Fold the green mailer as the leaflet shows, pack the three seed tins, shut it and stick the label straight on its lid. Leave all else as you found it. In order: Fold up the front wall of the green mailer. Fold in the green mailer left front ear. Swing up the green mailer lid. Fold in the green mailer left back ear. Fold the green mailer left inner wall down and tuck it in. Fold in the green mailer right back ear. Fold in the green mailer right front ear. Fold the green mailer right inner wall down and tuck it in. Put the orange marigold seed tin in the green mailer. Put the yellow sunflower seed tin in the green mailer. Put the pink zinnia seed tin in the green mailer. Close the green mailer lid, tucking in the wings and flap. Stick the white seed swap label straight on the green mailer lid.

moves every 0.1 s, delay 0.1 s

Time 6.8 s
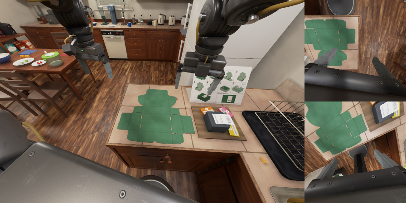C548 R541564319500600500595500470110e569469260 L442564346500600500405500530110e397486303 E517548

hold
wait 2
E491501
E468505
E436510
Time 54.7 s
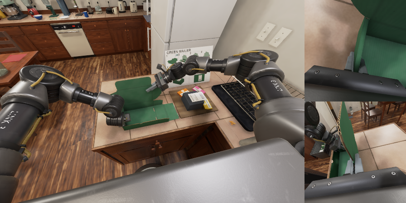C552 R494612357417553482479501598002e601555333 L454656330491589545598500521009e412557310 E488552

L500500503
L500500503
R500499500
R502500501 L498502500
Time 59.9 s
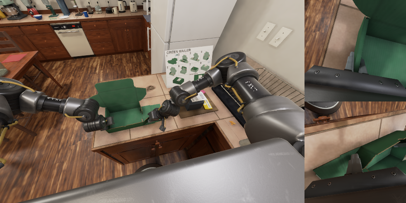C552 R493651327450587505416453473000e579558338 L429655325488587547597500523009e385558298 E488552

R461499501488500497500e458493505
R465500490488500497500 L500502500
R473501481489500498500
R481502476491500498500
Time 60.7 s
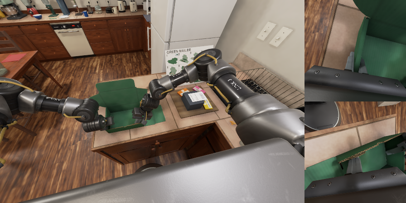C552 R476651317456588483413453486000e560559339 L430654324491587548598500519009e384558296 E488552

hold
hold
R513482508505499501500
R525463518510499503500
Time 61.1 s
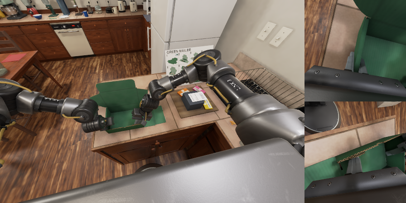C552 R476650317455588484413453485000e562556339 L430654324491587548598500519009e384557297 E488552

R534455524513500504500e544461500
R537460523513500504500e545464496
R539473530514500504500e549475493
R541489538513500503500e552492490
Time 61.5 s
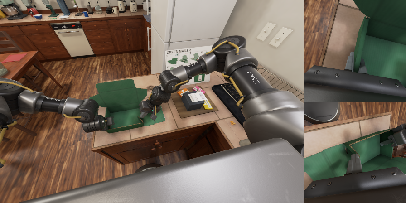C552 R490632327450587501416452476000e581542338 L430654325490587548598500521009e385557297 E488552

R542498545513500503500e554502487
R542505545513500504500e551511485
R543509542514499504500 L499503500502500499500
R545515537514500504500 L499502500502500497500
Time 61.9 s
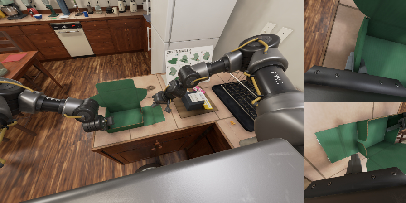C552 R508633344446583517418453467000e603546331 L429655324490587548598500521009e384558296 E488552

R545526523513500504500 L499502500503500495500
R542537511513500503500 L499502500503500495500
R525544503509500502500e519534485 L499502500503499495500
R506545500 L499502500502500495500
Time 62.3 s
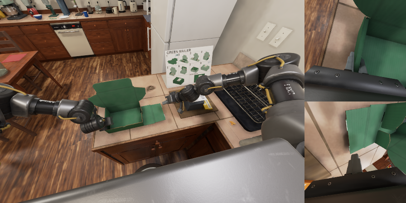C552 R526645353442576531420457458000e618560322 L429655325495587549597494521009e378559292 E488552

R483531497500499503500 L499503501502500496500
R468512494499498505510
R467491493499497505500 L499502501502500501500
R473478495499497504530 L499502501502500503500
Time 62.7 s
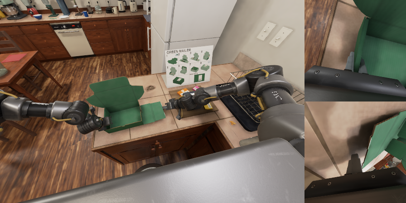C552 R518655351438573530423453456000e613567324 L429655324498587549597490522009e375559290 E488552

R473471496 L504502502502500504500
R473475497499499501528 L506502502502500504500
R473477497500501498500e478483514 L505502502502501503500
R474479496501502496500e472480516 L505502502501501502500
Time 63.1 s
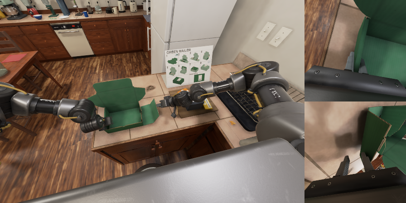C552 R509644350435571528426450455046e607561329 L428655324490588547597499522009e383558296 E488552

R477480496501504493500 L509502502502501501500
R481482496501505491500 L514502503
R483484496502506489500 L517502504
R485487496503507487500 L518502504
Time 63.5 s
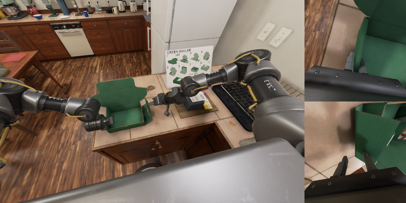C552 R499635348446577534418461459046e593551335 L433655326489588547597500523009e389558300 E488552

R486493495503508486500 L517502504e521502510
R487498494503509485500 L517502503e521501511
R491506493503509485500 L516502503e519503509
R496513492504509485500 L516502504e517506507
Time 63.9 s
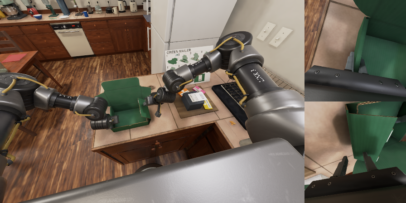C552 R494634345466584542408479468046e566541339 L439655327489588547598500522009e396558304 E488552

R503521492504509485500 L517502504e518505508
R510526492503508486500 L517502504e521505508
R515530492502506490500 L517502505
R518531493501504493484 L515502506
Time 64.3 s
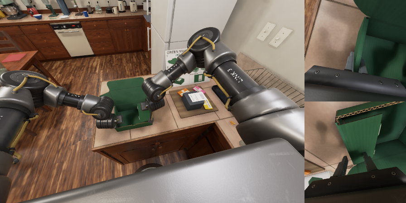C552 R496642342485586548403496477046e545544337 L445655328490588547598500520009e403559307 E488552

R516529495 L510502505
R512524497500500498460 L504502503
R509514498500500499490e507516501
R507506499500500499490e506508501
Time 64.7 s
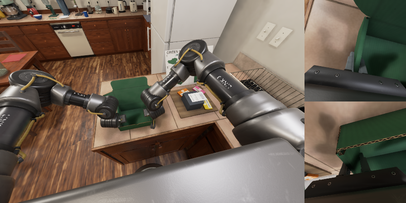C552 R501651341489586549402499479018e545551338 L448656328490589545598500521009e404559307 E488552

R505503499499500499491
R503497502500500498482
R500497501500500499500
hold
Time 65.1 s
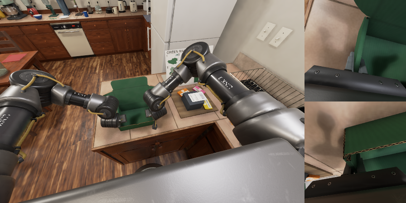C552 R503652340490586549402500479008e545551337 L448655328490588547598500521009e404559307 E488552

hold
hold
R499505500499500500508
R499511500
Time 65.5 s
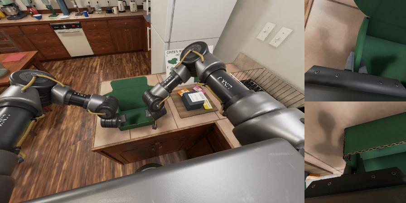C552 R503652341490586550402501479008e545552338 L448655328490588547598500521009e405559307 E488552

R499513499
R499514500500500501508e505517499
R499514500500501501500e508522500
R499514501e506521500
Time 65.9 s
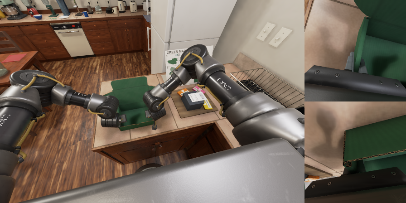C552 R503655341490587548402500479009e548556338 L448655328490588547598500522009e405559308 E488552

R499515501
R499515502
hold
hold
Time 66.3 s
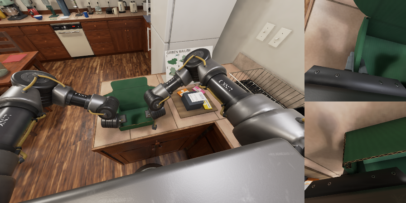C552 R503656341491589545402500479009e550558339 L448655329490587547598500522009e405560308 E488552

hold
R499506503505501501490 L499501503
R499501503505501501516 L499500503502500500517
R499500503
hold
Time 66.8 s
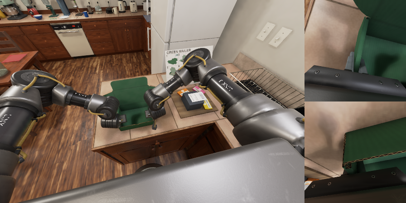C552 R503655340491588546402500479016e549557338 L448655328490587548598500521014e405559307 E488552

R499501501
R499499500503500501500 L500499499
R500486496 L500486496
R502470492 L502470492e514468506
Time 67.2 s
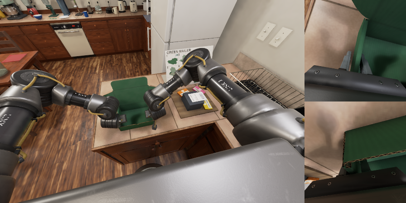C552 R503654340489587547402500479025e549556338 L448654328490587549598499521026e406557308 E488552

R502457489e482457497 L503458488e523447509
R506452489e484445495 L501455487499499500530e521438504
R523453497499500499500e515446498 L493464489494492492500e482451490
R541458509497498498500 L485476493489485484500
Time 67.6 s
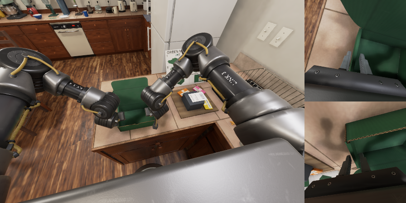C552 R505637336489587549402499479025e547536337 L449637324491587548597498523034e409536308 E488552

R549473527493495496500 L481483496487483479500
R550489541490493495540 L481485497487483478500
R550497548488492496540 L481484498487482477500
R551500547488492496540e573502485 L482484499487482477500
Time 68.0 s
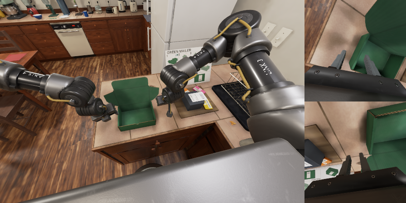C552 R525627347491592538404503472025e585531335 L441630322507595531585478548056e381533292 E488552

R550499547488491495540e549500486 L481483501487482477500
R548499548488491495540e532499489 L479484503487482477500
R547500549488491495540e516500494 L479485507487482477500
R548501549488491495540e501502500 L481486510487482478500
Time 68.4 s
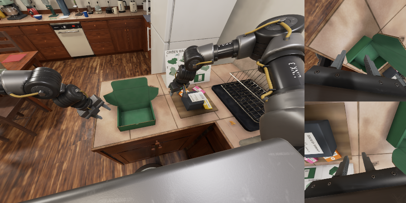C552 R548627370494598518409502458061e600531331 L432622324535592517555465576056e363536276 E488552

R549503548489492495540e489509506 L483486511487483478500
R547507546490492495539e477516511 L484486511488483479500
R536525535492494496500e474531513 L484486512488483479500
R524543524495496497500 L485487514488483478500
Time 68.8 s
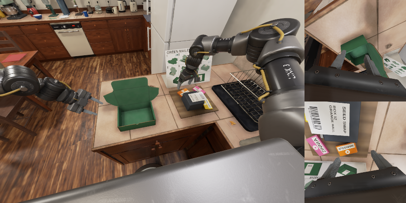C552 R566631388498600502414500448110e592538335 L425616328558580513523468592056e355541266 E488552

R513538512 L489491518487482478500
R504516505 L496494522487482478500
L502496523488482478500
L505498522489483479500
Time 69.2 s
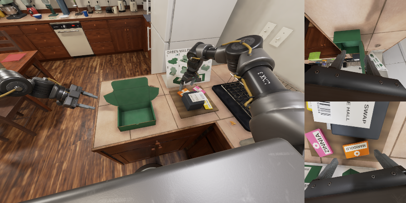C552 R570641391500600500415500447110e587546336 L423613335575564516494482598056e354549263 E488552

R500500499 L504499515492489486500
hold
L501500501500499499500
hold
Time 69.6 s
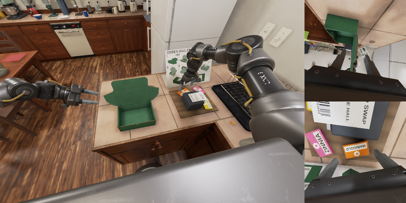C552 R570641391500600500415500447110e588546336 L424613341582553521479494598056e354554263 E488552

hold
hold
R499515498500501500500
R498529497500502500500
